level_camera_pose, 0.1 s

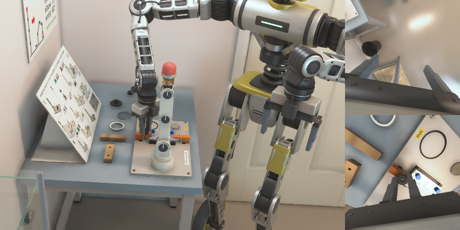R -35 877 1349, 0 100 0, 65 0 76, 23. L 335 583 905, 0 100 0, 84 0 -55, 110. Base. Camera 936, 4 51 86, 100 -8 0
R491719587500600500565500576023 L584646476500600500584500445110 B500500500

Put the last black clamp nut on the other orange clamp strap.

R491719587500600500593500538012
